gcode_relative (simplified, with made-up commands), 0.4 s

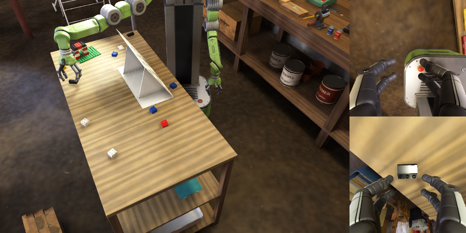R 511 -716 845, 25 -5 -97, 17 98 0, 61, tips 18 -38 147, 18 39 147, -18 38 146, -18 -38 147. L 249 206 442, 0 0 -100, 0 -100 0, 49, tips 18 33 146, 18 -33 146, -18 -33 146, -18 33 146. Base. Camera 1816 -148 1865, -68 2 -73, 5 100 -2

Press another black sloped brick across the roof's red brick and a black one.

T1 G91 G1 X-0.6 Y0.3 Z-20.7
T2 G91 G1 X0.0 Y0.0 Z0.0 A0.0 B0.0 C0.0 S49.8
